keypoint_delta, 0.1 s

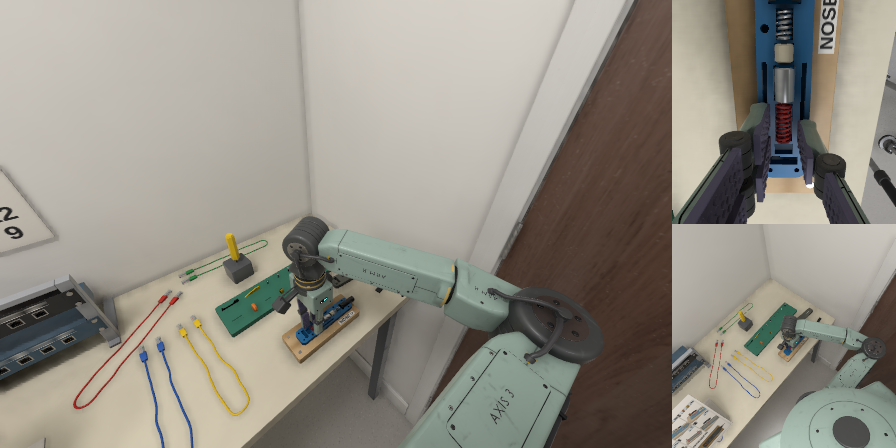R -52 522 350, 0 100 0, 66 0 -75, 19. Base. Camera 567, 0 57 82, 100 0 0

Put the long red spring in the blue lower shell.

R500491500500500500500500500
